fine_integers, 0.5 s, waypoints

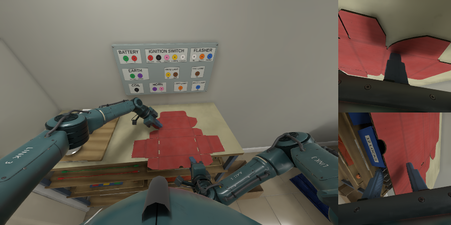R 354 -133 1, 81 0 -59, 59 0 81, 46. L 598 12 20, 1 -57 -82, 100 2 1, 0. Base. Camera 113 -6 553, 75 -6 -66, -7 -100 0
35413,-13269,117,16511,16604,8460,4626,59821,1244,1969,18555,18796,-5793,0,0,0,0

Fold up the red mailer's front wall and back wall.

37440,-13191,45,15773,15938,9184,4626,59795,1251,1932,18556,18795,-5805,21,1,3,0
